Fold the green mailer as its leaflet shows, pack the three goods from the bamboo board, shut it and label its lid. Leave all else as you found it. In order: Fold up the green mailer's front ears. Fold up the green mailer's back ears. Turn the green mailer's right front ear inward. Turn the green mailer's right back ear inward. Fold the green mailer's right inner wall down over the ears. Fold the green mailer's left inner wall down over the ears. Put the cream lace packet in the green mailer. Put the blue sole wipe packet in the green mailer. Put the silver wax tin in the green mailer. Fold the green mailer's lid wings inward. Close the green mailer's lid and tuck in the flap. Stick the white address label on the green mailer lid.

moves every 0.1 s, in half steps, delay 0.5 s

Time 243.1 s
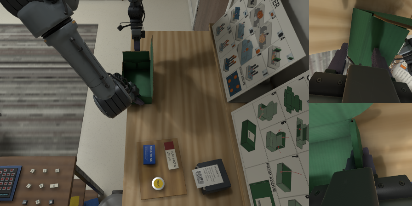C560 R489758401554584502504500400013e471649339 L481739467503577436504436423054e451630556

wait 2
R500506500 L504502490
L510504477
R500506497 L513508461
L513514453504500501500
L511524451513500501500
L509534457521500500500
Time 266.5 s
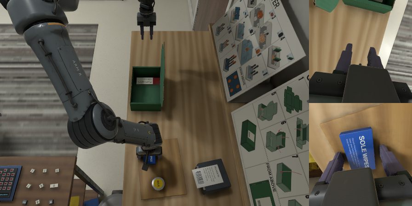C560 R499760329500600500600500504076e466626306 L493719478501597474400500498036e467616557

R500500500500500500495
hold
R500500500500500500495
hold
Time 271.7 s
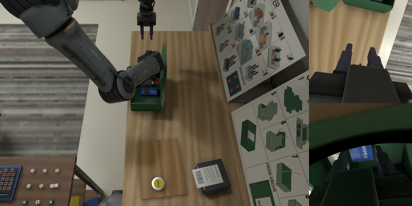C560 R494748419500600500501500400062e473651350 L493719479501597474400500498036e467616557

R500494368500454500500e483440399
R503496371500454500500e482436409
R507498372500454500506e477436418
R511500373500454500500
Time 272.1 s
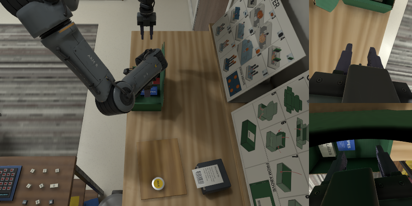C560 R494739404500600500519500402072e473647338 L493719479501597474400500498036e467616558

R518504374500454500500
R524506374500456500500
R524506374500456500506
R524506374500454500500
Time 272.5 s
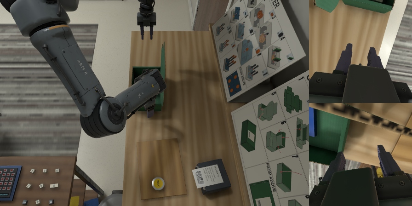C560 R495737372500600500555500417078e468631311 L493719479501597474400500498036e467616558

R524506374500454500500
R523506373500454500500e495468482
R524506374500454500505
R524506377499454499500
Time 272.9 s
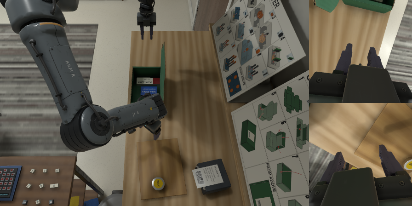C560 R500738343500600500581500441084e462620300 L493719478501597474400500498036e467616558

R520506381499456499500
R517504403500466500500
R513502434500476500500
R507502468
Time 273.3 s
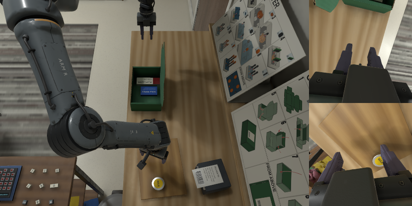C560 R505740315500600500596500473089e461613296 L493719478501597474400500498036e467616557

R502502491499496499500
hold
hold
R499514507500502500496
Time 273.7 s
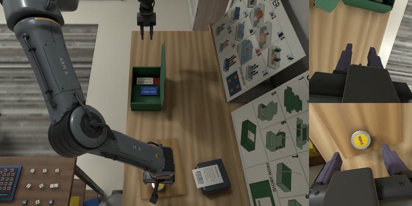C560 R509741294500600500600500499089e462613297 L493719478501597474400500498036e467616557

R498532514
R496550523500500500495
R497560521
R498558514
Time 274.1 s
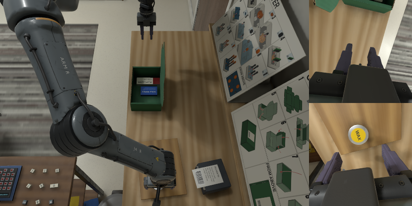C560 R509741293500600500600500501089e463613297 L493719479501597474400500498036e467616557

R499548507500500500494
R499532501
R501520501
R500510500
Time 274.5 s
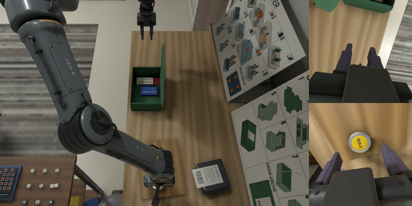C560 R509751296500600500600500501084e465620302 L493719478501597474400500498036e467616557

hold
hold
R501500499500500500495
hold
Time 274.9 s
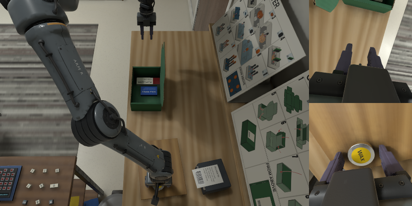C560 R509759298500600500600500501078e468627308 L493719478501597474400500498036e467616557

hold
hold
R500500500500500500495
hold
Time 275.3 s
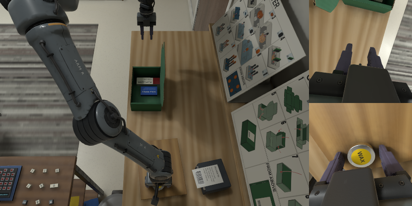C560 R509759297500600500600500501078e468628309 L493719478501597474400500498036e467616557

R500500500500500500495
hold
R499500501500500500495
hold
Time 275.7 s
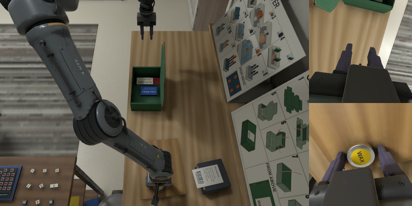C560 R509759297500600500600500501068e468628309 L493719479501597474400500498036e467616557

R500500500500500500495
hold
R500500500500500500495
hold
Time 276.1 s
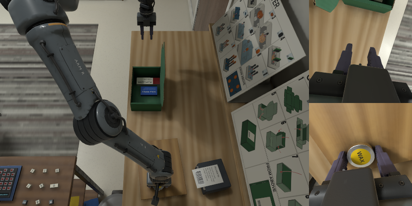C560 R509759298500600500600500501058e468628309 L493719479501597474400500498036e467616557

R500498500500500500495
R500488500
R501476499
R500460497
R500450500e491456465
R500456500
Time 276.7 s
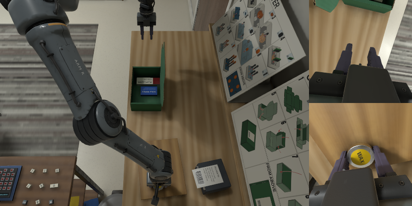C560 R509759298500600500600500501054e468627309 L493719479501597474400500498036e467616557

R500472500
R499488501
R501496501
hold
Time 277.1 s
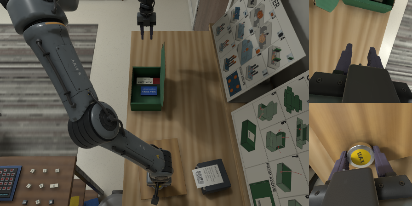C560 R509754298500600500600500501054e466623304 L493719479501597474400500498036e467616557

hold
R494488519
R487476545
R479468575
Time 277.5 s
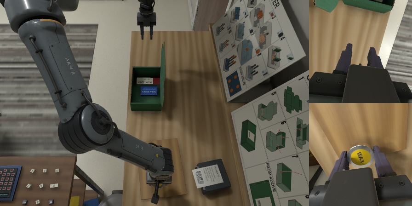C560 R508748297500600500600500501054e465617300 L493719478501597474400500498036e467616557

R472468601
R472478615
R477490619
R479494623e521520519
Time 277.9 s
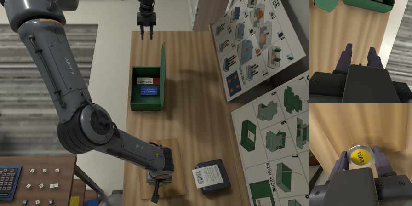C560 R508746299500600500600500501054e464616299 L493719479501597474400500498036e467616557

R479496623e527524524
R480496622
R477496622
R479494623
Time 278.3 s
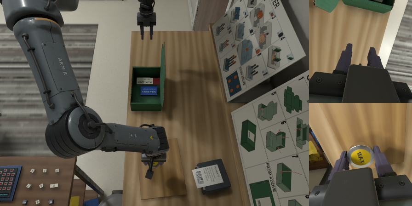C560 R502740323500600500600500501054e461614297 L493719478501597474400500498036e467616557

R481496623
R488498621e542546567
R495500622e545546578
R501500622e543546587
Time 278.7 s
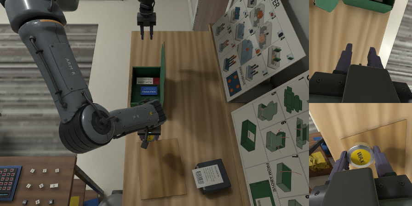C560 R497739351500600500600500501054e467621304 L493719478501597474400500498036e467616557

R501506616
R502522591500498500500
R500540559
R500558527
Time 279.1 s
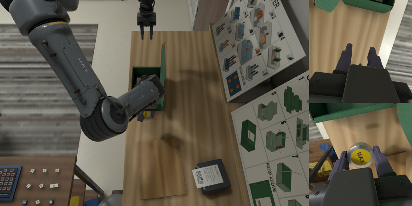C560 R494738378500600500600500501054e476631318 L493719478501597474400500498036e467616557

R499570507
R501568499
R503558500
R503540500
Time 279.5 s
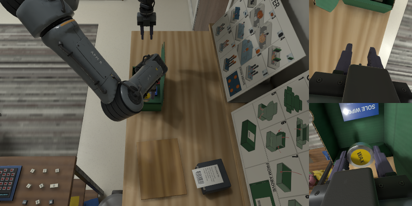C560 R494742401500600500600500502054e481640335 L493719479501597474400500498036e467616557

R501522499500500500510
R501508499500500500508
hold
R500500500
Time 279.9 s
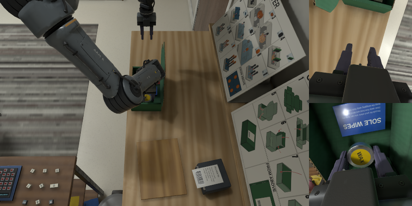C560 R494756403500600500600500502054e479645342 L493719478501597474400500498036e467616557

R499498499
R499486499
R500470500e509486487
R500444500e513478477
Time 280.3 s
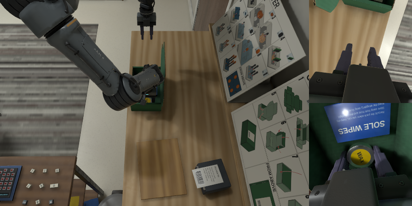C560 R495761403500600500600500502062e478646344 L493719478501597474400500498036e467616557

R500424494e511476464
R499418483e507472453
R503420470504500501495
R506432449510500501500
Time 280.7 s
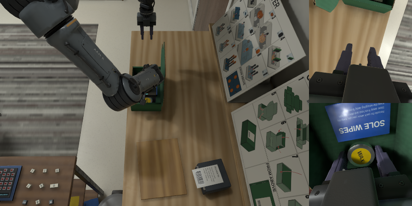C560 R494759403500600500600500502062e479644342 L493719479501597474400500498036e467616557

R507442429513500501500 L505500497
R513450420513500501500 L518496492
R520452421513500501500 L533492487500500500494
R531452426516500501495 L546490485
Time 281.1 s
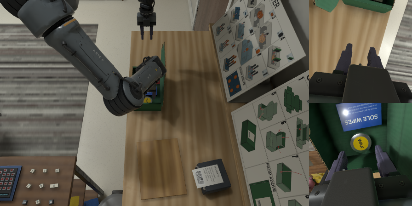C560 R494742401500600501600500502062e480638331 L493719479501597474400500498036e467616557

R541452430516500501500 L556488480500500500490
R552454439513500501495 L558488480
R557460452513500501500 L553488483
R552472472511500499495 L538492488
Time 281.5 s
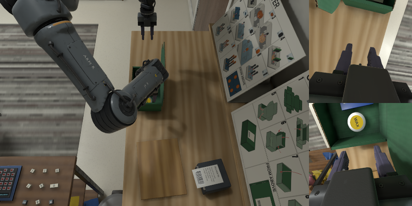C560 R496731387500600509600500502057e476629316 L495719478501597474400500498036e468616557

R539484489508500500500 L521496492
R521492497504500501495
L503498500500502500500
R500500500500500500495 L500500500
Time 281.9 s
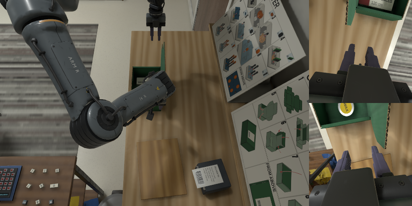C560 R507719371500598521600500502047e469615301 L508716473501597474400500498026e477617550

hold
R500502500500502500495
hold
R499500507500500500495 L498502493500500500496
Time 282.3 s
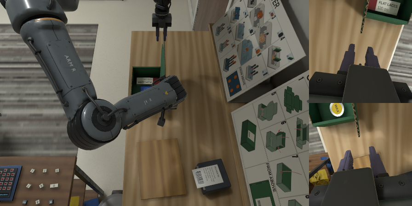C560 R514715368499597526600500502037e470614301 L512715472501597474400500498026e479617549

R501502520 L502502480
R501504535e519508517 L505504464
R502504552 L506504449
R503504551 L504504447
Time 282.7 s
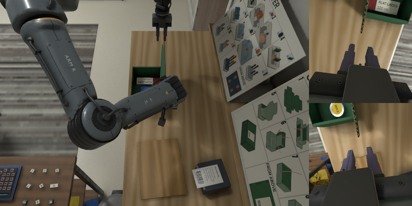C560 R514715368500597526600500501027e470614301 L512715472500597474400500499026e479617549

R501504541 L502504459
R501502525500500500478 L501502474500500500478e517502481
R501502511
L501500499
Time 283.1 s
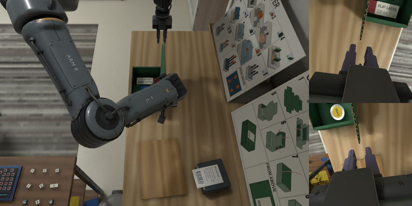C560 R514716374500596526600500501022e473616305 L513716466500597474400500499022e482620543

hold
hold
hold
R497500500500510500500 L497500500500492500500
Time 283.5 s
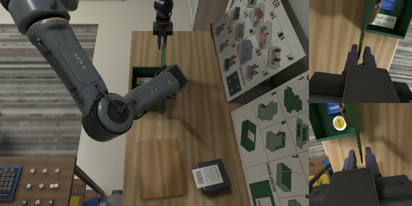C560 R514717382500597526600500501022e476619308 L513717458500597474400500499003e486621539

R492500500499524499500 L491500498500476500500
R483500504499544499500 L483500495500456500500
R475500507500562500500 L474500493500438500500
R471500512500574500500 L471500487500428500500
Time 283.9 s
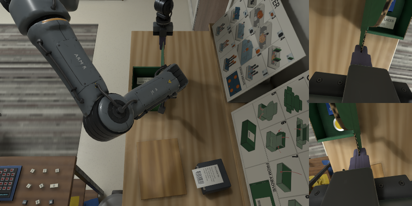C560 R514717382499597526600500501002e476619308 L513717458500597474400500499002e485621539

R471500517500578500500e479514497 L472500483500424500500
R476500521499576501500 L476500479500422500500
R479500524499576501500 L480500477499422501500
R482500527500576500500 L481500473499424501500e496542456
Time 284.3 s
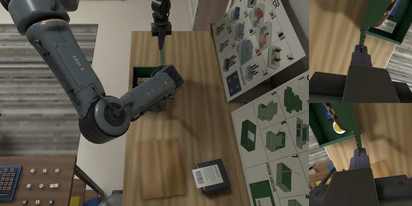C560 R512717382505597526598500482002e473620306 L511717458505597475402500480002e483623541

R486502528500576500500 L486500471500424500500e497546444
R490500526501570501500 L491502471500432500500e494548438
R496500523501556501500 L494500476499444499500e493540442
R501500511500524500500 L499500489499476499500
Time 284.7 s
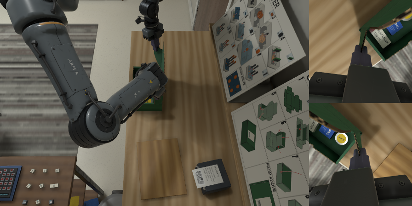C560 R506717385519597517567500426002e467625306 L505717454520597483434500425002e476632538

R501500493500478500500 L502500507499522499500
R505500480500444500500 L507500519500556500500
R510500474500430500500 L510500525500570500500
R512500478500434500500 L511500523500568500510
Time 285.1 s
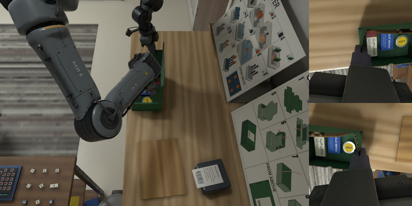C560 R503717391525597504518500402002e467635315 L502717449525597496484500401002e476642525

R510500482500448500500 L510500519500554500507
R507500490500466500500 L505498515499538499521e506472524
R503500494500486500500 L499496513499520499500
R500500497500496500500 L493490523493516493528
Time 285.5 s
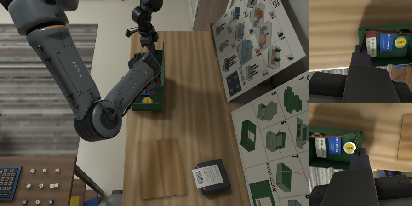C560 R504717388524597510540500408002e466628308 L503717451524597490462500407002e476635534

L485482540482526487500
L490484550476536484538
L509492541472546483500
L528502525469554486540
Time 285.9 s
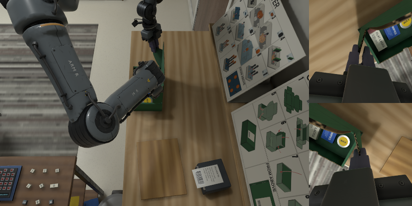C560 R506717385519597518569500427002e466624305 L505716455519596481431500428012e477629541

L542508516470556489539
L544514507471554490534
L541518499468550490500
L532520488467538492512
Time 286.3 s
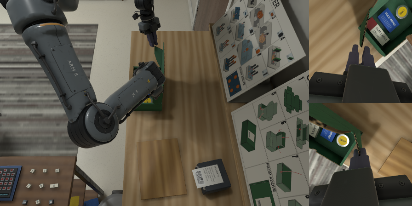C560 R505717385519597518569500428002e466624305 L503713463521591464416498445012e465620557

L520520478469520496500
R500500500 L509516478479506500500
hold
L501502499499500499500
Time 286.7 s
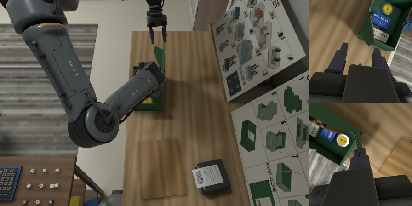C560 R505717385518597518569500428002e466624305 L512716466508578438401498485067e467619556

L500500500
hold
L497500495
L492502485
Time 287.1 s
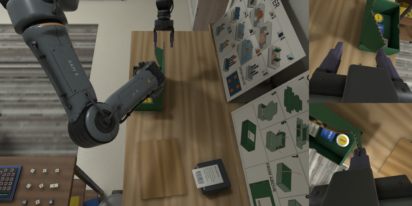C560 R505717385518597518569500428002e466624305 L515720462501564423400500499074e470624551

L486504471
L481504456500502500500e509508487
L479502449500502500496
L484500446
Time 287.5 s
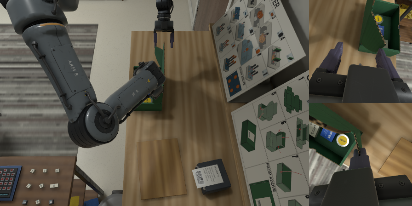C560 R506717385519597518569500428002e466624305 L515720462501564423400500499074e470624551

L490500445500498500479
L497500446
L503500457500500500473
L511500475
